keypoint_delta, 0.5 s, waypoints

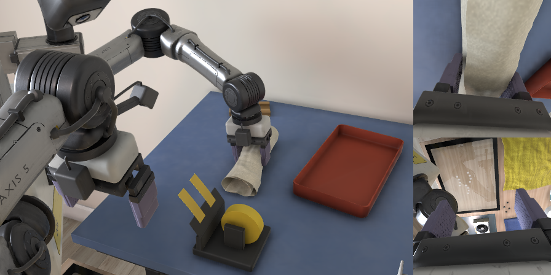R -133 367 452, 8 98 19, 92 0 -40, 94. L 90 638 937, 13 99 -6, 91 -14 -40, 57. Base. Camera 669, -2 53 85, 100 3 0

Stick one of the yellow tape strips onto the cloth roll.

R501500500 L465510515559455475571501469 B500500500
